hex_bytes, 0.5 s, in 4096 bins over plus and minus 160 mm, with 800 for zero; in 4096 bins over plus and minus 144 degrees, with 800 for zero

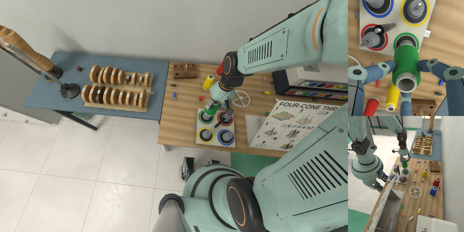R 189 551 276, 0 100 0, -92 0 38, 39, tips 0 -27 146, 24 14 146, -23 14 146. Base. Camera 740, 0 93 36, 100 0 0

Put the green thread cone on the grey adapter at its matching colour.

7FE809B4B800800800D51800800800800800800800800800800800800
